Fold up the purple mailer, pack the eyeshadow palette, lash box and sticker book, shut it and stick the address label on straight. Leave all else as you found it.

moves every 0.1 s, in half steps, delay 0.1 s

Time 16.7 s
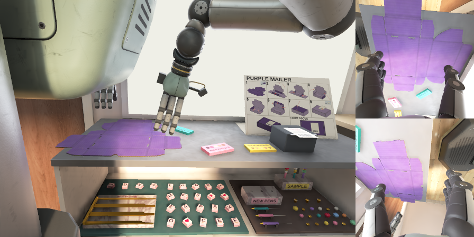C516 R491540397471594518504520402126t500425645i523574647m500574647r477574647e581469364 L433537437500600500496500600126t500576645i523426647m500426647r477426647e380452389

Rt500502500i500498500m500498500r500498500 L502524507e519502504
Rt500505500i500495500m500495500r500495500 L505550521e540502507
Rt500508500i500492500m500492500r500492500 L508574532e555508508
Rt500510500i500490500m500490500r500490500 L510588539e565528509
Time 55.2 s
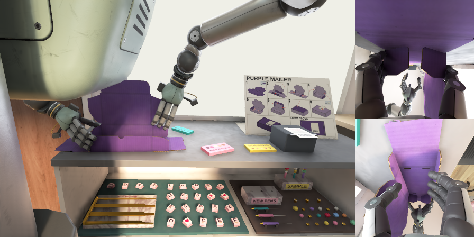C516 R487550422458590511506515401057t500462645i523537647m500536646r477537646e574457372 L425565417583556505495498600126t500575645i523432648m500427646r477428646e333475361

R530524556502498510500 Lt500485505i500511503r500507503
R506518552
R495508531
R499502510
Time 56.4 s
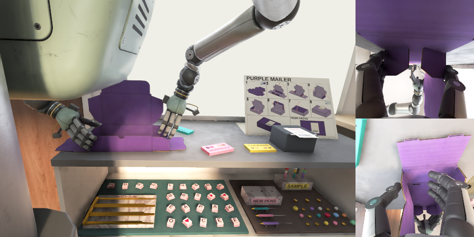C516 R488564431464593498508501400057t500462645i523537647m500536646r477537646e559462382 L425566418583556505495498600126t500575645i523432648m500427646r477428646e333475361

R463490443480500498500e474496516
R445490459483500498500e458500521
R434496480504498501500e469504518
R431502501531498505500 L501510499503498500500
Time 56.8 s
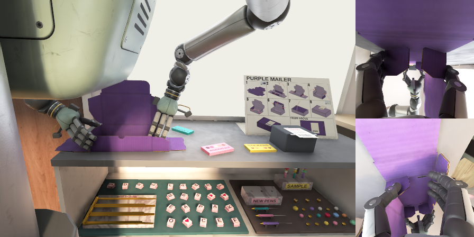C516 R480564420466593486507487401059t500460645i523537647m500536646r477537646e555462385 L425566417583556505495498600126t500575645i523432648m500428646r477428646e333475361

R441510513550498505500
R461512521557498507500m500503501
R482508516540500504500t500499499i500503500 Lt500486505m500516504
R495498506514502502500m500501500
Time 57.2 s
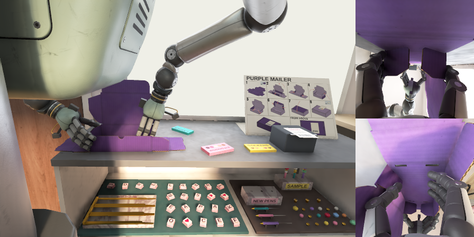C516 R469565423464592513509517402056t500463645i523535647m500536646r477537646e556465384 L425566417583556505495498600126t500575645i523433648m500428646r477428646e333475361

R503474494494500500500
R508446488483500498500t500497500i500503500
R521422489474502498500
R528416496472502498500i500501500
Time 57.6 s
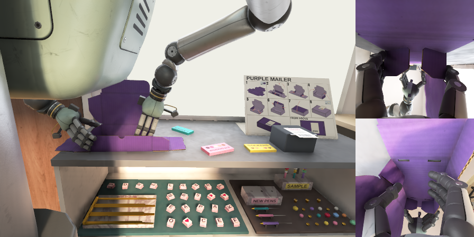C516 R468560422463592513508517402057t500463644i523537647m500537647r477537646e557462384 L425566418583556505495498600126t500575645i523433648m500428646r477428646e333475361

R526426516477500498500t500499500i500499500
R520444535486500498500e479462508
R509462546491500497500
R501474542t500500501
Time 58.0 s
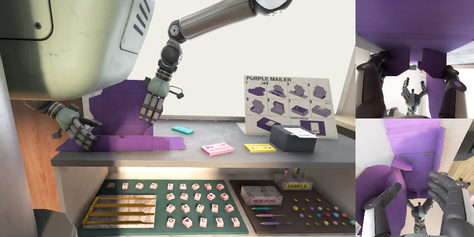C516 R473545424464593499508502400058t500461645i523538647m500537647r477537646e557453384 L425566418583556506494498600126t500576644i523434648m500428646r477429646e333475361

R503488508
R513500466 L501506493t500484504i500504500m500514503r500507502
R523506431 Lt500485504i500504500m500510502r500509502
R531510414499500501500
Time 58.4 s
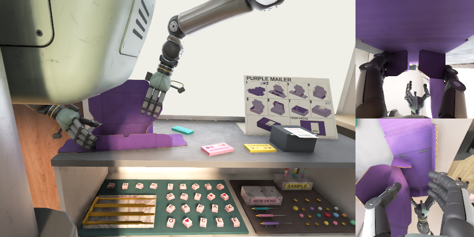C516 R474542426465594497508500400058t500461645i523537647m500537647r477537646e556451384 L425566418583556507494497600122t500573645i523440650m500434648r477428646e333476360

R538516407497500500500
R542520405496500499500e554508463 Lt500486504m500507502r500507502
R543520404494500500500e552508459 Lt500487504i500502501
R543522404494500500500t500500499 Lt500488504m500506502r500506502
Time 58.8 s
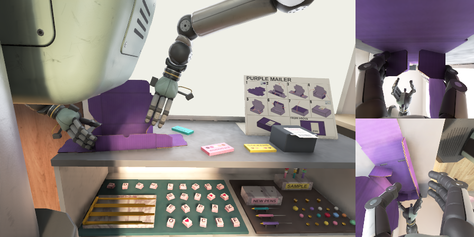C516 R482546407465594496508499400058t500461645i523537647m500537647r477537646e569453376 L425566418583556507494497600122t500573645i523440649m500434648r477428646e333475360

R541534412 Lt500489503r500506502
R532548431497498500500 Li500501500m500506501
R516568463 Lt500488503i500503500m500507501r500508502
R503576497497500500500 Lt500488503i500504500
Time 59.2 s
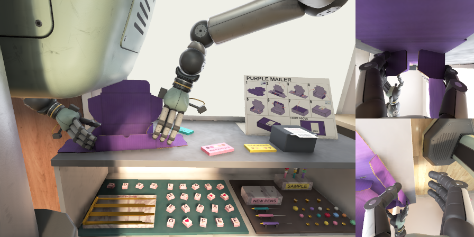C516 R490553389465593493508496400058t500461645i523537647m500537647r477537646e579458367 L425566418583556506494497600122t500573645i523440650m500433648r477428645e333475361

R496556534e474524525
R491528557e467506532 Lt500489503i500502500m500505501r500507502
R482508566 Lt500491503i500501500m500504501r500506502
R472500562 Lt500492503i500499500m500504501r500505502
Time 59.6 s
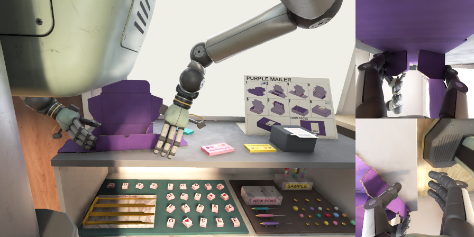C516 R490565394465593492508495400058t500461645i523537647m500537647r477537646e575463371 L425566418583556506494497600122t500572645i523440649m500433647r477427645e333475361

R456496550 Lt500494502i500498500m500503501
R440498532 Lm500502501r500507502
R434498507t500499501 Lt500494502
R431494483t500498501
